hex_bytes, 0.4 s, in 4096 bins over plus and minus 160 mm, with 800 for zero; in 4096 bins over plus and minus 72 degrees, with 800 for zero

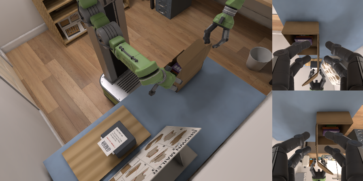R 99 771 515, 42 81 40, -71 2 71, 30, tips 19 -23 146, 18 23 146, -18 23 147, -18 -23 146. L 320 775 736, -39 82 -42, 70 -3 -71, 30, tips 18 23 146, 18 -22 147, -18 -23 147, -18 23 147. Base. Camera 939, -8 85 52, 100 9 0

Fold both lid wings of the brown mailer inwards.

7EE7E8995800800800C628008198008007E68008007E08008008208007FA81497A800800800C698007DB7FE8008207F980081F8058007DF805800800800
